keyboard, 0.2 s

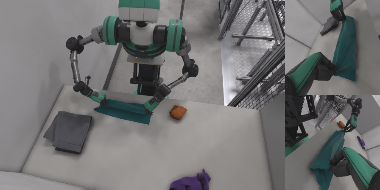R -375 1035 541, -1 100 -7, 99 0 -17, 0, tips 13 40 124, 21 50 126, 4 50 125, -13 47 122, -28 49 109. L -31 1037 463, -1 100 -9, 91 5 41, 0, tips 14 -45 123, 22 -51 126, 2 -50 127, -13 -47 122, -28 -49 110. Base. Camera 1950, -7 87 49, 100 8 0

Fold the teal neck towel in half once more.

R> f2 s2 e5 l1 L> a1 f3 s5 i1 q1
